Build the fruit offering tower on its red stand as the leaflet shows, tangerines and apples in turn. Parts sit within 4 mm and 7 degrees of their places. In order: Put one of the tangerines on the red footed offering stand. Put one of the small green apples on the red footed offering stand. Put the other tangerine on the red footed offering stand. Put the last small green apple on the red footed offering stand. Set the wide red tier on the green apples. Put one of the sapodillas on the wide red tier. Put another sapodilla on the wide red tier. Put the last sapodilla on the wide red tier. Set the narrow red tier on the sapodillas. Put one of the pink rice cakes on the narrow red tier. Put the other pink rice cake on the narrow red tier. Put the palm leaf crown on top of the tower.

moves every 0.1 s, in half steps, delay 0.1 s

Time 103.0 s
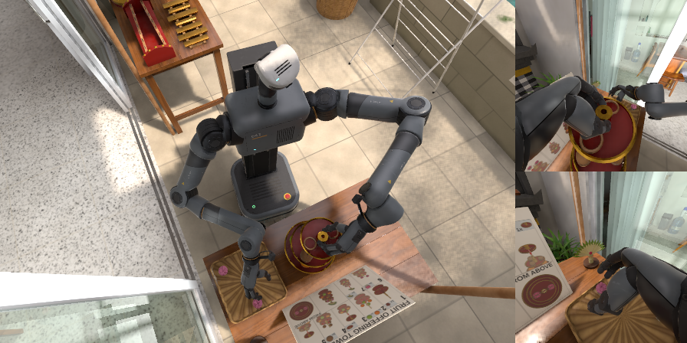C568 R498794245547582468444500417056t516510624i527583625m506583625r487540566e418775333 L549741285441578520533501594027t517474623i526430624m506432624r486457556e625702381

L500506502
hold
L500500500
hold
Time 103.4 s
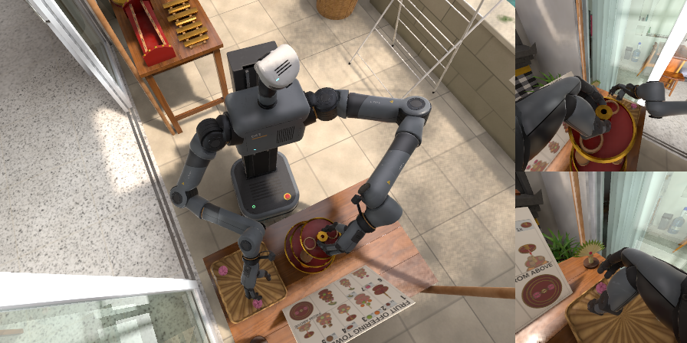C568 R498794245547582468444500417056t516510624i527583625m506583625r487540566e418775333 L549743286441578520533501594027t517474623i526430624m506432624r486457556e625703381

hold
L500520500
L500542500
L500554500e502512496
L500556500e502510496
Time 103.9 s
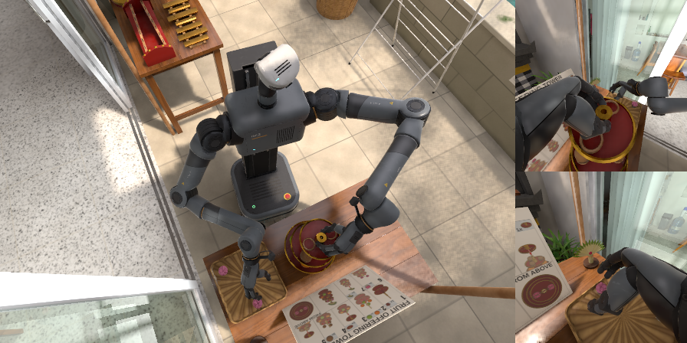C568 R498794245547582468444500417056t516510624i527583625m506583625r487540566e418775333 L549749286441578520533501594027t517474623i526430624m506432624r486457556e625705380

L500550500
L500540502
L500530502
L500524500t502482495i499511498m500508497
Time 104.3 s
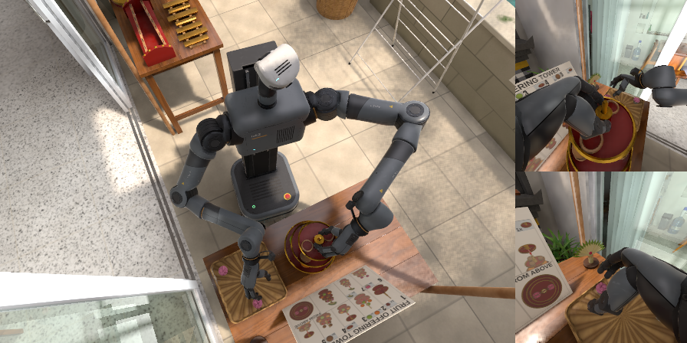C568 R498794245547582468444500417056t516510624i527583625m506583625r487540566e418775333 L549759286441578520533501594027t517474623i526430624m506432624r486457556e626707379

L500512500t501494499i500504499m500503499
Lt500501500i500499500m500499500
Lt500501500i500499500
Lt500501500i500498500m500498500
Lt500502500i500498500m500498500
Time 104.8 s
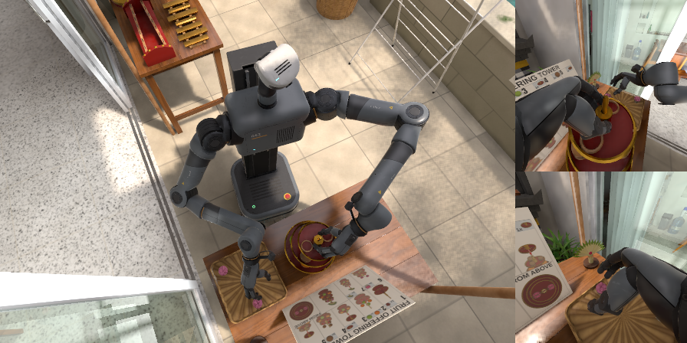C568 R498794245547582468444500417056t516510624i527583625m506583625r487540566e418775333 L549761286441578520533501594030t517476623i526429625m506430624r486457556e626708379

Lt500506500i501494500m500494500r500501502
L500500500t500507500m500494500r500501505
Lt500505500i500497500r500501505
Lt500502500r500501505
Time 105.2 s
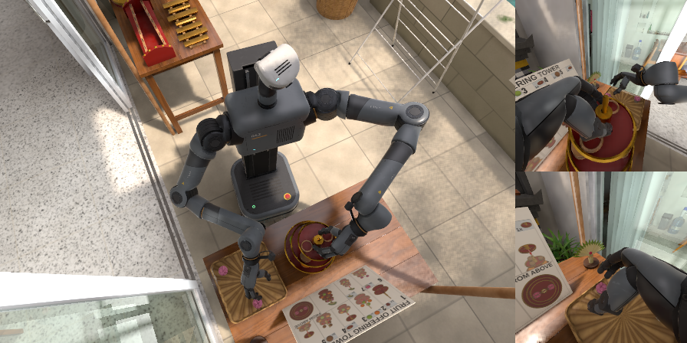C568 R498794245547582468444500417056t516510624i527583625m506583625r487540566e418775333 L549761286441578520533501594040t517481623i526423625m506425624r487458558e626709379

R498502498t500503500i500497500m500497500 L502496500i500501500r500501505
R491514491500502502500i500499500m500499500 L514478497r500501505
R482528484502506504500t501507500i500497500m500497500r500501499e500498496 L531460493500498500500
R474542474505510506500t501500500i500499500m500499500r500501500e503498494 L556470501500488498500
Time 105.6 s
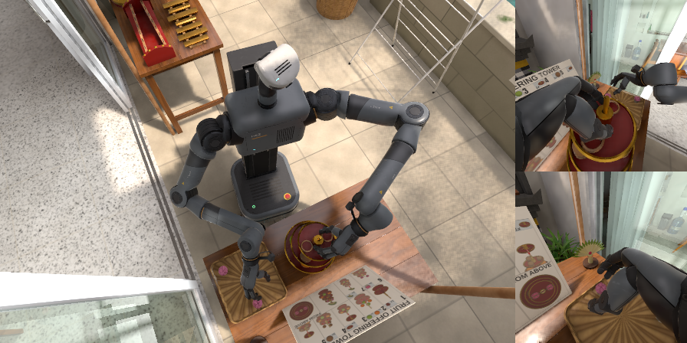C568 R497795244546583468443500418053t516512624i527582625m506582625r487540566e418775333 L550759285441578520533501594043t517483623i526423625m506423624r487459565e626708379

R467550465505512508500t500504500i500497500m500497500e508502495 L577490511500476498500
R469550467505512508500t500499500i500498500m500498500r500500501e512502495 L586510520500470498500
R471544473505510506500t500503500 L587526524500466498500
R478532480504508504500t500499500 L583536526500464496500
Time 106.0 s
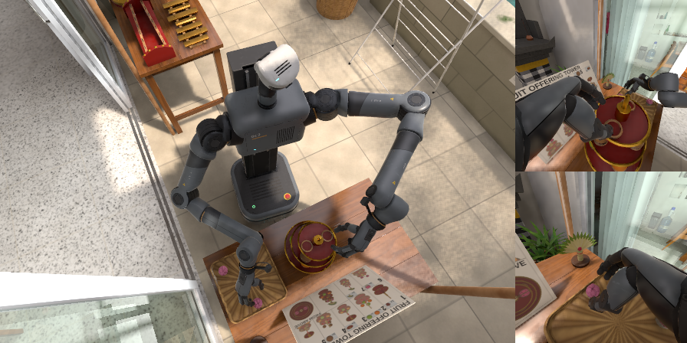C568 R490807236539586467436500423047t517515624i526579625m506579625r487541566e420775332 L568757287440579508515501599043t517483623i526424625m506423624r487459566e629705394

R487520487 L581540529500464496500
R493510493500502502500 L581542529500464496500
R496504496500502502500 L579544527502464496500
L579546527502464498500
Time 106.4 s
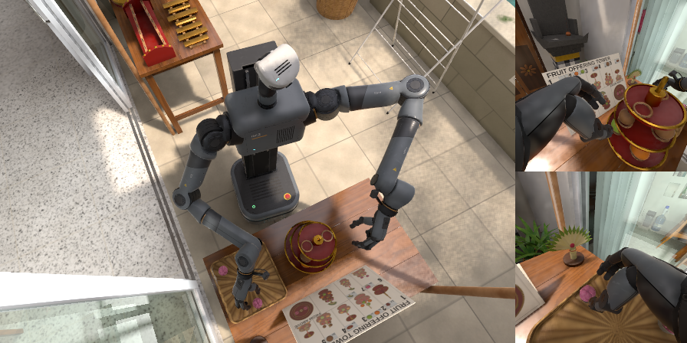C568 R487811234536587468434500425048t517515624i526579625m506579625r487540567e421775331 L584765292442581493490501599043t517483623i526424625m506423624r487459566e629704406

R500500500 L579544527502464498500
L575542525502466496500
L569538524502470496500
L550528517500478498500
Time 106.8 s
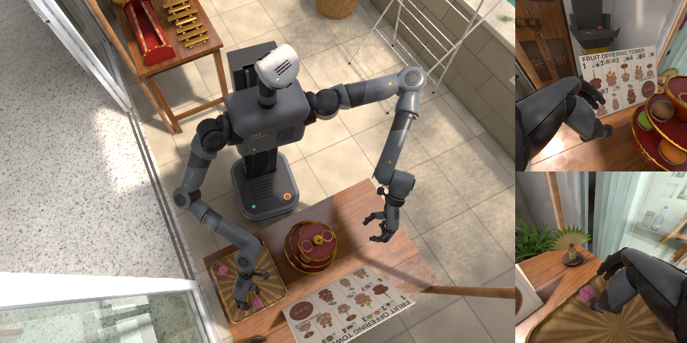C568 R487811234536588468433500425048t517514624i526579625m506579625r487540567e421775331 L602775297447582479464500593043t517483623i526424625m506423624r487459566e629705415

L531518511500486500500
L516510504500492500500
L508504501
L504500502500498500500
